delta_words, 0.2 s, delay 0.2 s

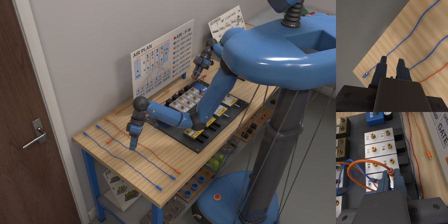R 184 1138 1621, -46 71 -54, -77 0 64, 11. L -151 1162 1058, -18 91 -36, 11 39 92, 23. Base. Camera 1279, 1 66 75, 100 -2 0

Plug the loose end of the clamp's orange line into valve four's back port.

R right 2 down 46 near 1 tipaway 0 close 11 L right 0 tipaway 0 B500500500
